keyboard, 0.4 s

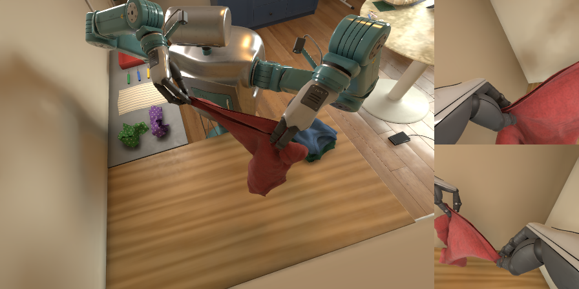R -127 381 399, 44 87 -21, -20 -14 -97, 0, tips 16 39 124, 22 51 126, 4 44 124. L 89 390 263, -31 95 -1, 51 18 84, 0, tips 15 -37 125, 22 -51 126, 5 -50 126. Base. Camera 818, -10 83 55, 99 12 0

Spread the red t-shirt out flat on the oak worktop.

R> a11 f10 s20 L> a12 f10 s19 k1
